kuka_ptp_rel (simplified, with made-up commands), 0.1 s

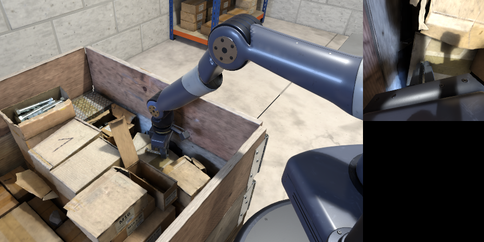R joints -46 94 41 -5 44 -18, 482 412 154, 6 -2 -100, -92 39 -7, 9. Torso joints 220. Camera -232 443 884, 77 -10 -63, -11 -99 1

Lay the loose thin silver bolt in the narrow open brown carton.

PTP_REL {A1 -0.32, A2 -2.45, A3 3.34, A4 0.36, A5 -0.88, A6 0.81}
GRIP(0.0)
